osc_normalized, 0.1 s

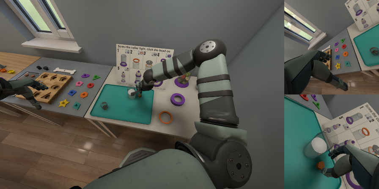R 527 -151 62, 0 1 -100, 100 -1 0, 39, tips 12 13 104, 20 65 106, 6 65 105, -8 34 55. L 462 280 299, 0 -1 -100, -100 0 0, 81, tips 13 10 103, 18 -89 104, 3 -89 105, -11 -90 102. Base. Head -20 54. Camera 122 -24 613, 55 -20 -81, -34 -94 0

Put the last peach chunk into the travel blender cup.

[0.002, -0.005, -0.076, -0.012, 0.005, 0.000, 0.15, 0.006, 0.012, 0.000, 0.000, 0.000, 0.000, 0.000, 0.000, 0.000, 0.000, 0.000, 0.000, 0.000, 0.000, 0.000, 0.000, 0.000, 0.000, -1.00, 0.000, 0.000, 0.000, 0.000, 0.000, 0.000, 0.000, 0.000, 0.000, 0.000, 0.000, 0.000, 0.000, 0.000, 0.000, 0.000, 0.000]
